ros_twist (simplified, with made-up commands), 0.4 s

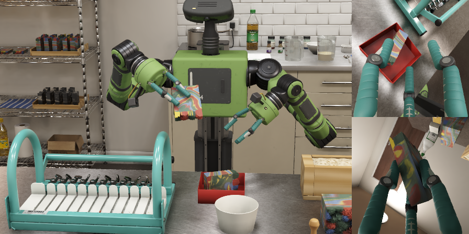R 686 -42 354, 48 74 -47, -62 -9 -78, 33. L 495 103 191, 35 -72 -60, -22 -68 70, 58. Camera 2207 134 777, -95 -12 -29, -12 99 -2

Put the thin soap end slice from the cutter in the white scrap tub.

right_twist: {linear: {x: 0.025, y: 0.166, z: -0.158}, angular: {x: 0.05, y: 0.65, z: -0.62}}
right_gripper: {position: 0.020}
left_twist: {linear: {x: 0.000, y: 0.000, z: 0.000}, angular: {x: 0.00, y: 0.00, z: 0.00}}
left_gripper: {position: 0.058}
